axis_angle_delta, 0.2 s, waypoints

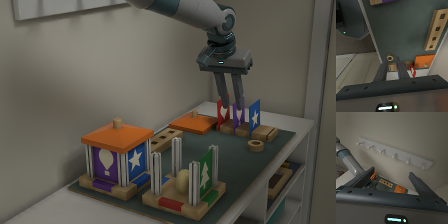R 551 -37 623, 65 57 -50, 66 -75 0, 128. L 519 63 184, 11 -36 -93, 92 38 -4, 30. Camera -307 895 577, 76 -56 -34, -60 -80 -1

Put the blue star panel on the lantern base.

right position: 0.0 0.1 0.0; rotation: 0.52 -0.64 0.57 0.1
left position: 5.3 -9.6 -0.7; rotation: 0.41 -0.83 0.38 2.2
